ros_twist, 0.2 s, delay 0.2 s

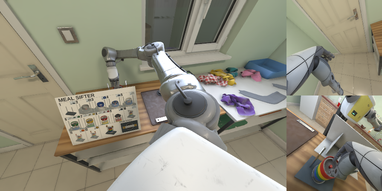R 599 -378 162, 0 0 -100, -79 61 0, 13, tips 15 30 133, 17 72 135, 7 47 79, -11 43 71. L 491 449 371, 0 0 -100, -100 0 0, 104, tips 9 10 133, 25 -112 135, 6 -113 135, -11 -113 131. Base. Head -51 45. Camera 106 -63 625, 44 -55 -71, -78 -62 0

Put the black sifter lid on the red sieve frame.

right_twist: {linear: {x: -0.040, y: -0.052, z: 0.193}, angular: {x: 0.00, y: 0.00, z: 0.10}}
right_gripper: {position: 0.018}
right_thumb: {thumb_x: -0.014, thumb_y: -0.084, thumb_z: 0.011}
right_index: {index_x: -0.008, index_y: 0.085, index_z: 0.012}
right_middle: {middle_x: 0.000, middle_y: 0.000, middle_z: 0.009}
right_ring: {ring_x: 0.000, ring_y: 0.000, ring_z: 0.006}
left_twist: {linear: {x: 0.000, y: 0.000, z: 0.000}, angular: {x: 0.00, y: 0.00, z: 0.00}}
left_gripper: {position: 0.104}
left_thumb: {thumb_x: 0.000, thumb_y: 0.000, thumb_z: 0.000}
left_index: {index_x: 0.000, index_y: 0.000, index_z: 0.000}
left_middle: {middle_x: 0.000, middle_y: 0.000, middle_z: 0.000}
left_ring: {ring_x: 0.000, ring_y: 0.000, ring_z: 0.000}
cmd_vel: {linear: {x: 0.000, y: 0.000}, angular: {z: 0.00}}
head: {pan: 0.00, tilt: 0.00}
